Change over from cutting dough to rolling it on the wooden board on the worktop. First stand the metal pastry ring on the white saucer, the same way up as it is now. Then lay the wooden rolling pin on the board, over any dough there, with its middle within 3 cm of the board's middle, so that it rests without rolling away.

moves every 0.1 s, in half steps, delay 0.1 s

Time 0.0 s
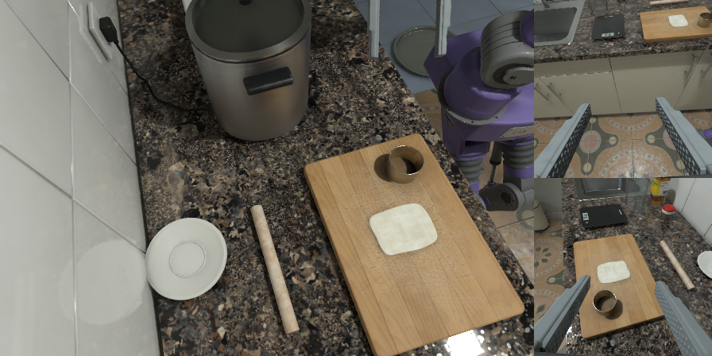C562 R544598346498558419400503505080e647564376 L708598278425561474469502595080e713563389

hold
R503512497504496501500
R507530492512492502500
R511550487518488504500
R516564482523482506500
R517568480526480504500
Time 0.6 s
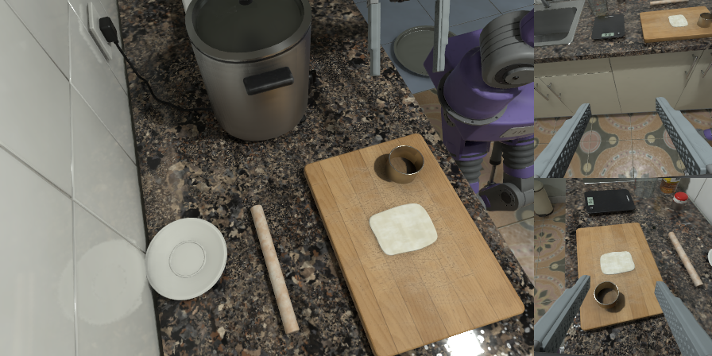C562 R546608343504568427400500495080e648564379 L708598278425561474469502595080e713563389

R515568482528482505500
R514570484527482507500
R516570482527480507500
R516568482526480504500
R514568484526482504500
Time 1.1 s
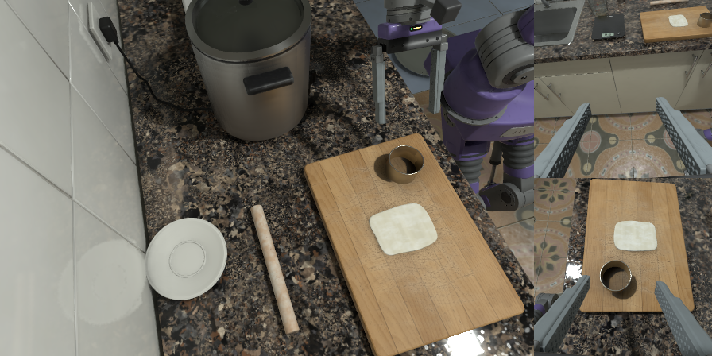C562 R550626339511583446402499478080e646563384 L708598278425561474469502595080e713563389

R511560485523484506500
R508550488520486504500
R504532493514490503500
R501512496506496502500
hold
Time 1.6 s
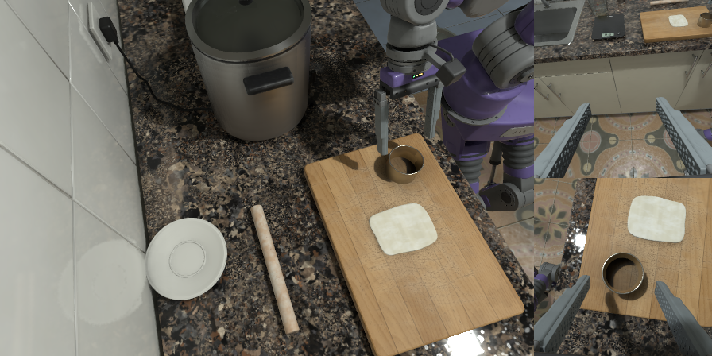C562 R553639335514592463406500466080e641561388 L707598278425561474469502595080e713563389

hold
R500502500
R502520494
R506540487
R508548482
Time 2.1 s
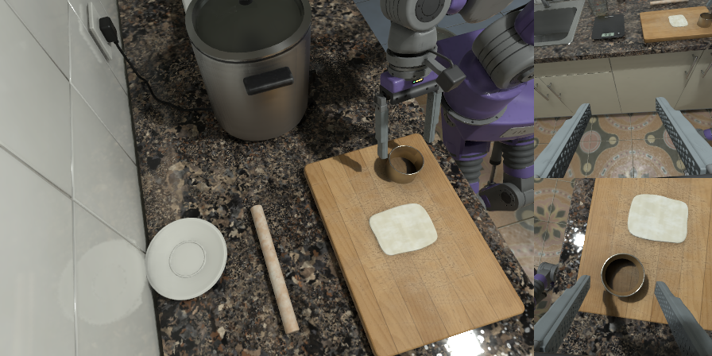C562 R553644334513592463406500466080e640560388 L708598278425561474469502595080e713563389

R506546481
R504538487
R503526491
R502514494
hold
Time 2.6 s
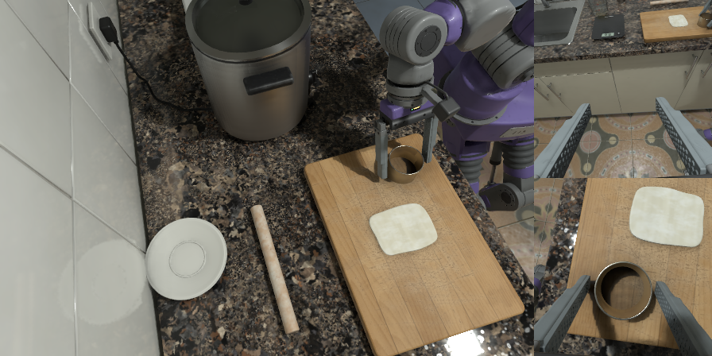C562 R555653330513592463406500466080e636559387 L707598278425561474469502595080e713563389

hold
R500498500500500500460
R500500500500500500460
R500500500500500500460
R500500500500500500460
R500500500500500500490
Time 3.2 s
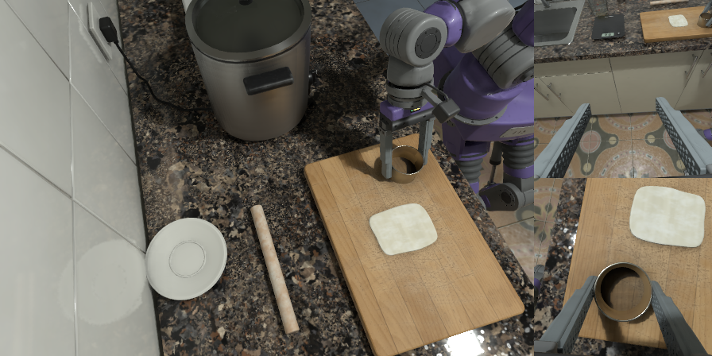C562 R555653330513592463406500466062e636559387 L708598278425561474469502595080e713563389

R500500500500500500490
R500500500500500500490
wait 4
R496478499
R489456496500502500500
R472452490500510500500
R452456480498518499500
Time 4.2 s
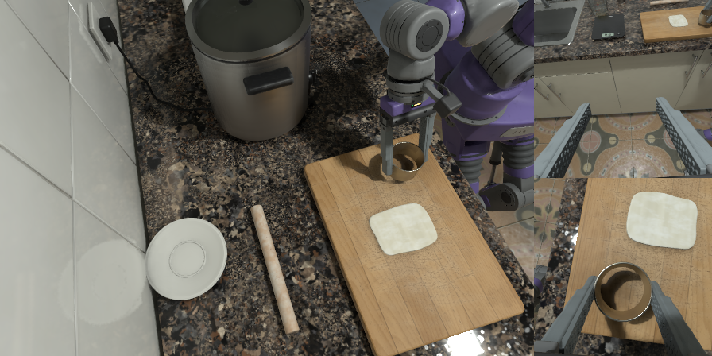C562 R553647330513592463405500468061e637559387 L708598278425561474469502595080e713563389

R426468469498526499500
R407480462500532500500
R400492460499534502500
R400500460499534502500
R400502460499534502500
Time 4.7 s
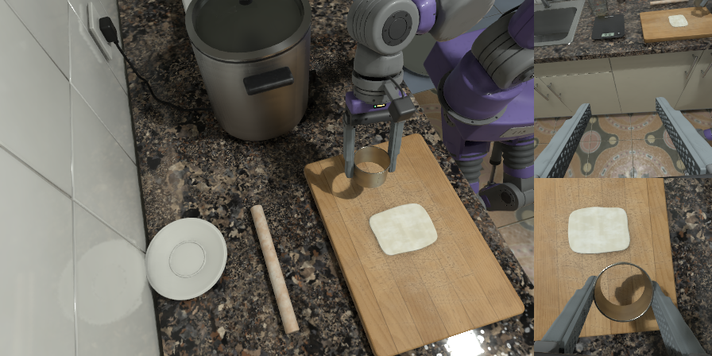C562 R530641321502592460400500495061e620558380 L707598278425561474469502595080e713563389

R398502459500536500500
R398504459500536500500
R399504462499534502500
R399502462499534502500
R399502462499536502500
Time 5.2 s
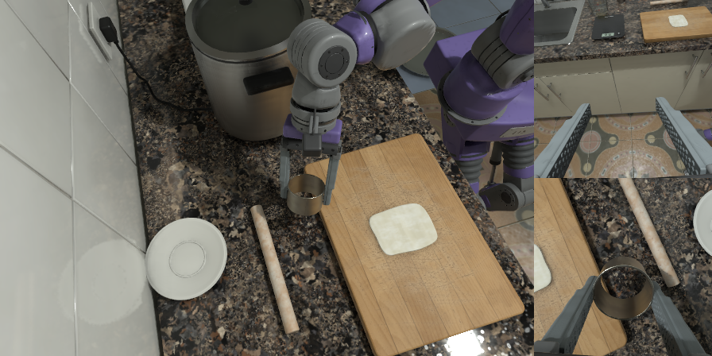C562 R501641310490592462404501528061e599562371 L707598278425561474469502595080e713563389

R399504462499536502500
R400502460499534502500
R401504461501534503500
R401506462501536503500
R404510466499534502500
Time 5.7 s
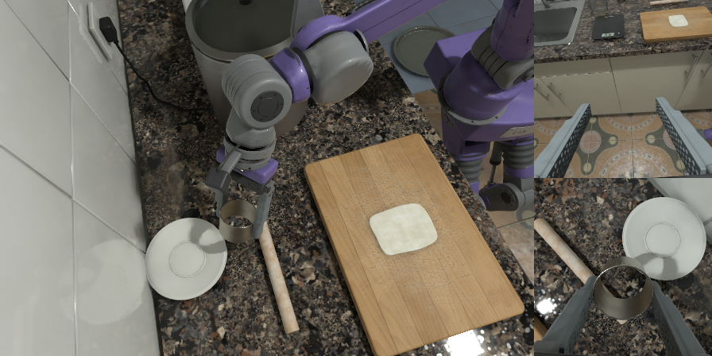C562 R473643299477592468419500558061e578573362 L708598278425561474469502595080e713563389

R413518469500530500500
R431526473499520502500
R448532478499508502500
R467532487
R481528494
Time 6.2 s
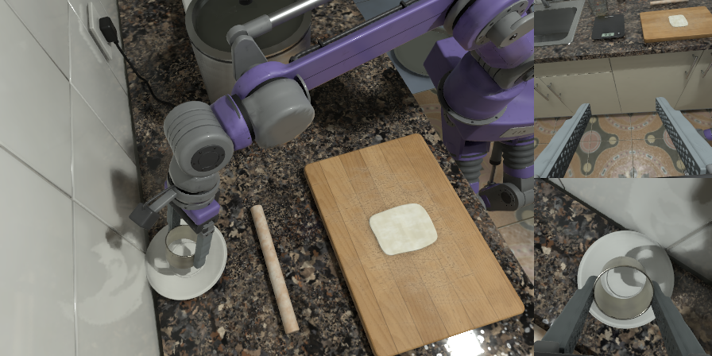C562 R453649291471592473431500573061e563588355 L707598278425561474469502595080e713563389

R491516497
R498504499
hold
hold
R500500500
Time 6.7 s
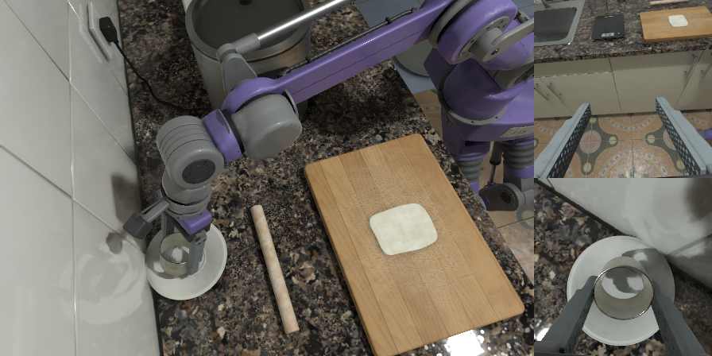C562 R452652290471592473431500572061e562589355 L708598278425561474469502595080e713563389

R500504500
R500510500
R502512501
R502510501
R500510500
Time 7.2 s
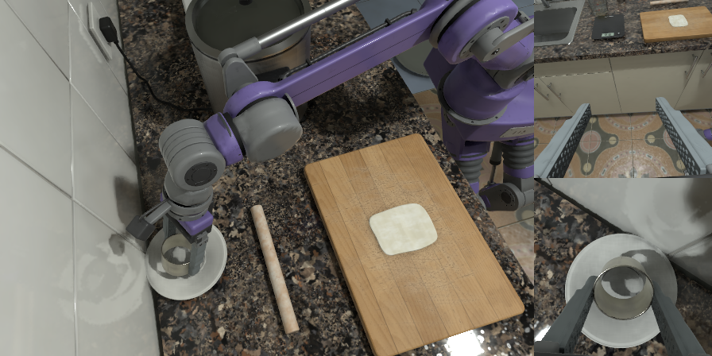C562 R452654291471592473431500572061e562589355 L707598278425561474469502595080e713563389

R500510500
R500508500
R500506500
R500500500
hold
